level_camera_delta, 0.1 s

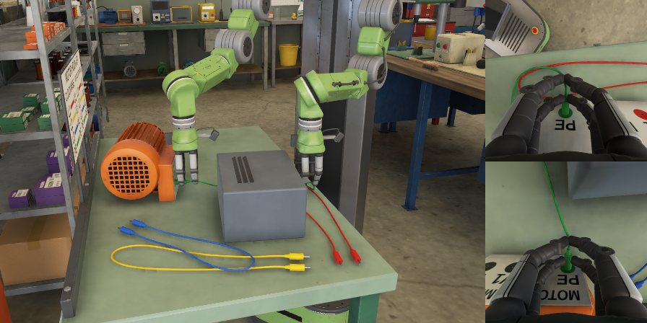R -155 504 1136, 2 100 0, 6 0 -100, 0, tips 18 -1 146, 18 9 147, -18 14 146, -18 -8 145. L 171 505 1111, 1 100 1, 11 1 -99, 0, tips 19 2 147, 18 -8 148, -18 -9 146, -18 9 147. Base. Camera 558, 0 37 93, 100 1 0

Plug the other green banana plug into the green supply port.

R501500500500500500500t500529480i500458469m500460474r500537473 L498498499500500501500t499482489i500529484m500522488r500476487 B500500500
